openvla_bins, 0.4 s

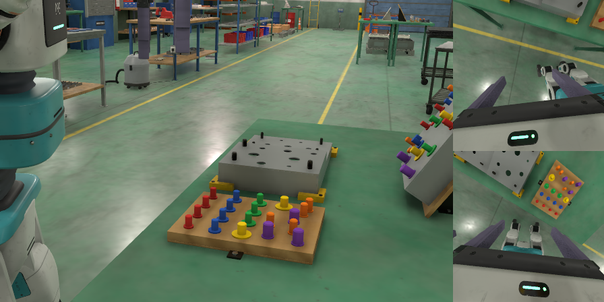R -87 -207 989, -3 96 29, 12 29 -95, 128. L -206 -252 1303, -3 96 29, 12 29 -95, 128. Base. Camera 413, 3 -96 -29

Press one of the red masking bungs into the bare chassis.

128 128 128 128 128 128 255 128 128 128 128 128 128 255 190 124 100
